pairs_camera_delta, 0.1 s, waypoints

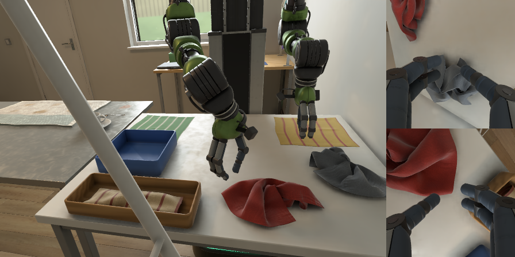R 90 104 607, 3 96 27, -81 18 -56, 29, tips 0 -24 145, 12 22 147, -12 22 147. L 341 14 742, -4 100 -8, 20 8 98, 26, tips 0 22 145, 12 -21 146, -12 -21 147. Base. Camera 451, -7 -90 -42

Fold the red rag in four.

R: position x=+12 y=+11 z=+5 rotation rx=+2.2 ry=+7.0 rz=+1.2 grip=+1 thumb thumb_x=+0 thumb_y=+0 thumb_z=+0 index index_x=+0 index_y=+0 index_z=+0 middle middle_x=+0 middle_y=+1 middle_z=+0 | L: position x=-1 y=+0 z=+0 grip=+1 thumb thumb_x=+0 thumb_y=+0 thumb_z=+0 index index_x=+0 index_y=+0 index_z=+0 middle middle_x=+0 middle_y=+0 middle_z=+0 | base forward=-1 left=+0 turn_left=+0.0
